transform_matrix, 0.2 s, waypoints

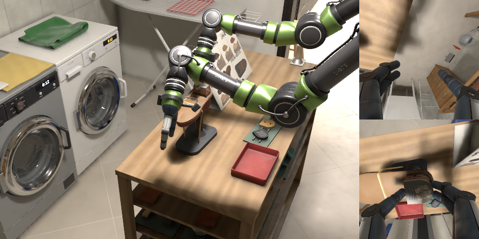R 688 -13 241, 0 0 -100, 2 -100 0, 51, tips 0 -34 145, 12 33 146, -12 34 147. L 607 380 270, 4 27 -96, -39 89 24, 77, tips 0 48 146, 12 -46 147, -12 -46 147. Base. Camera 70 1201 1019, 42 -71 -57, -86 -51 -1
right matrix: 1.000 0.016 -0.001 0.688 0.016 -1.000 -0.003 -0.013 -0.001 0.003 -1.000 0.241; gripper: 0.051; thumb: 0.000 -0.034 0.145; index: 0.012 0.033 0.146; middle: -0.012 0.034 0.147
left matrix: -0.918 -0.394 0.037 0.607 -0.370 0.887 0.275 0.380 -0.141 0.239 -0.961 0.270; gripper: 0.077; thumb: 0.000 0.048 0.146; index: 0.012 -0.046 0.147; middle: -0.012 -0.046 0.147
base: 0.000 0.000 0.000

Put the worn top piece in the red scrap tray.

right matrix: 1.000 0.016 -0.001 0.688 0.016 -1.000 -0.004 -0.013 -0.001 0.004 -1.000 0.241; gripper: 0.032; thumb: 0.000 -0.004 0.135; index: 0.012 0.012 0.141; middle: -0.012 0.012 0.141
left matrix: -0.918 -0.394 0.037 0.607 -0.370 0.888 0.274 0.380 -0.141 0.238 -0.961 0.270; gripper: 0.078; index: 0.012 -0.047 0.147; middle: -0.012 -0.047 0.147
